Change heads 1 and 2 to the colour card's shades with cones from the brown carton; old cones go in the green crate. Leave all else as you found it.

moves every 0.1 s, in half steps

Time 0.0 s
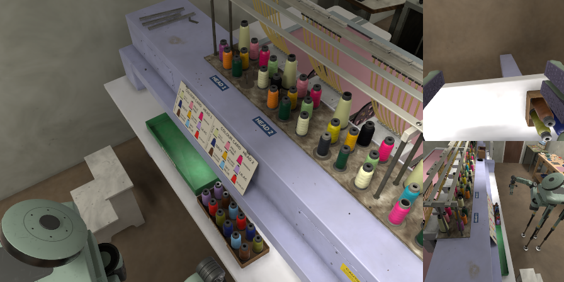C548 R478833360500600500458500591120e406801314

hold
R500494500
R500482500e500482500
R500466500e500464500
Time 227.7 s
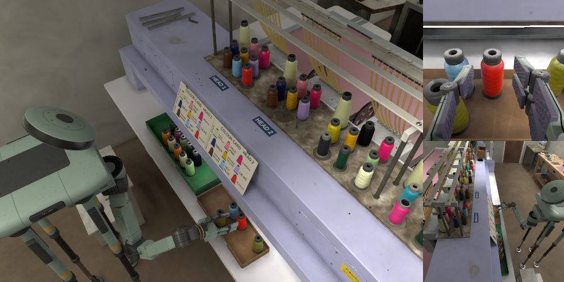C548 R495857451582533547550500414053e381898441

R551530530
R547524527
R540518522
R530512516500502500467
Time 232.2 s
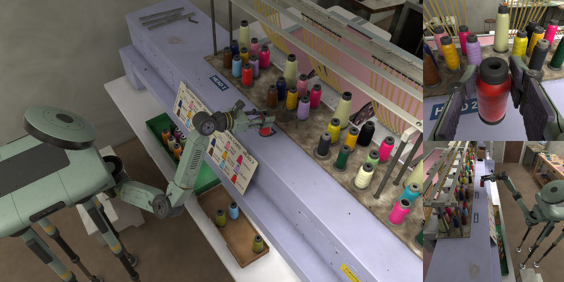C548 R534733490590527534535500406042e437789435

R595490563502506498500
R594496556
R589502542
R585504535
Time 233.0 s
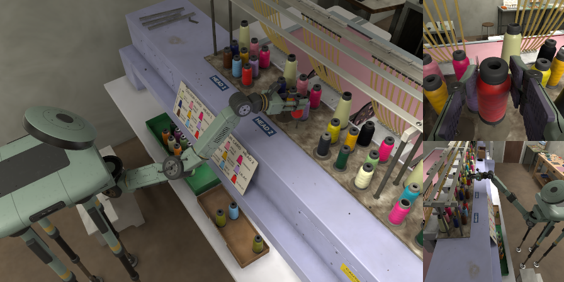C548 R565732507591526531532500405042e445777468

hold
hold
hold
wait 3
R500502500
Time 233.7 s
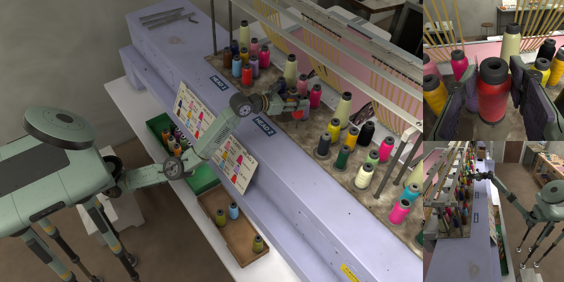C548 R565733507591526531532500405042e445778467

hold
hold
hold
R502516500498500502500
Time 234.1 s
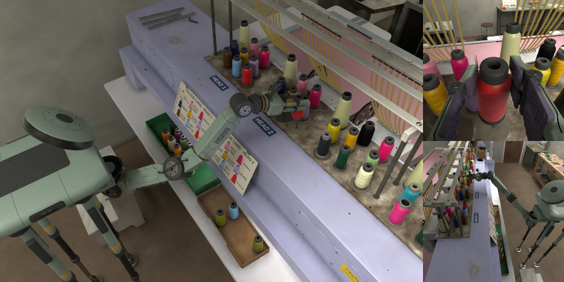C548 R565733507591526531532500405042e446778467

R504534501
R506548501499500504500
R504554501497500507500e513536483
R502550502497498507500
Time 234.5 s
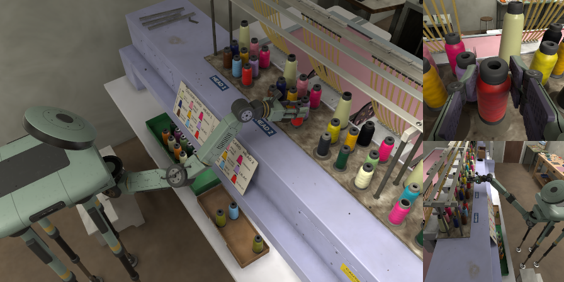C548 R566744507590530530532500405042e448784463

R504540501499500506500
R504530501
R500518502498500502515
R500510500
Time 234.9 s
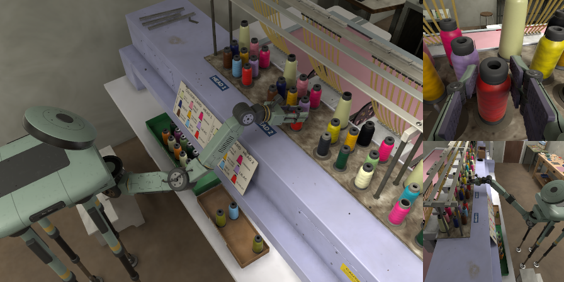C548 R567749507590532530532500405044e449788461

R500504500
hold
hold
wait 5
R500498500
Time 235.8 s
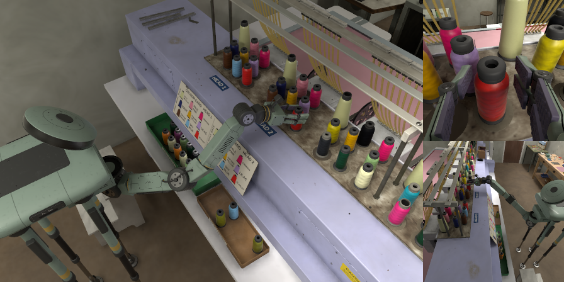C548 R567750507590533530532500405057e449788461

hold
hold
hold
R482492494
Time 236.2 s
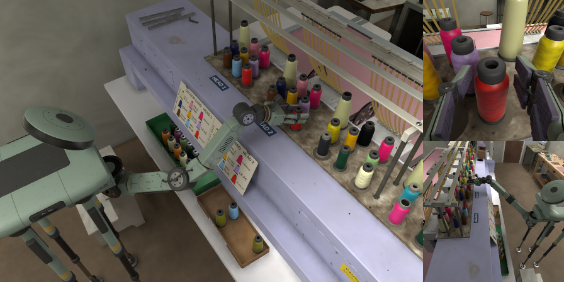C548 R566749507590533530532500405057e449788461

R463482488
R440472478
R426472471500498500507
R409482458500496502500
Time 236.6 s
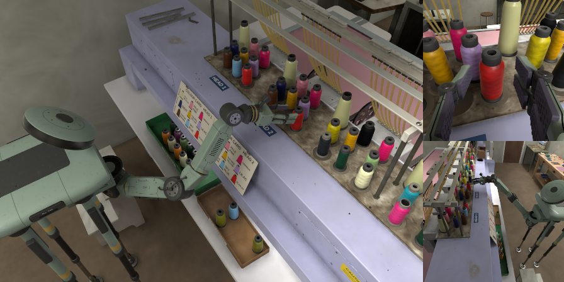C548 R552744502590532531532500405059e446789451

R400496446499496504500
R395506439499496504500
R395514439497494507500
R397524438497494507500e457538425
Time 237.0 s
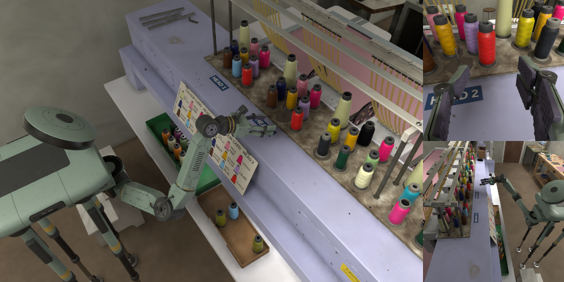C548 R529746489588535533535500406064e437794432

R397534440497494507500e456546430
R406550444498494509500e455556434
R411566448498494509500
R422582453497494507500
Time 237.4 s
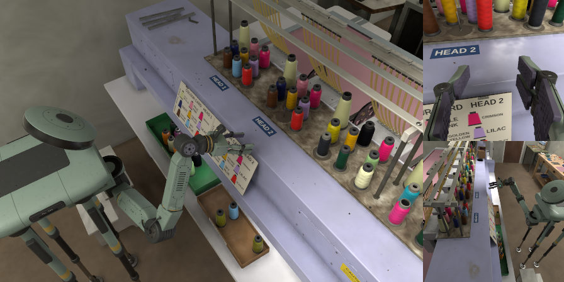C548 R509758477585539535538500408064e427807417

R432594461497494507500
R444608469498494509500
R456612475497494507500
R463618479497494507500
